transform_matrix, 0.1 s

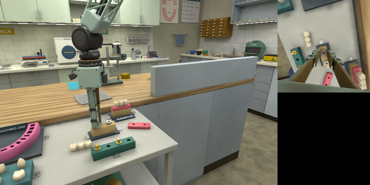R 647 532 72, 0 0 -100, 92 -38 0, 35. Camera -17 657 408, 85 -43 -31, -45 -89 -1
matrix: 0.385 0.923 0.000 0.647 0.923 -0.385 -0.002 0.532 -0.002 0.001 -1.000 0.072; gripper: 0.035

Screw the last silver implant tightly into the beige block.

matrix: 0.026 1.000 0.001 0.647 1.000 -0.026 -0.002 0.532 -0.002 0.001 -1.000 0.072
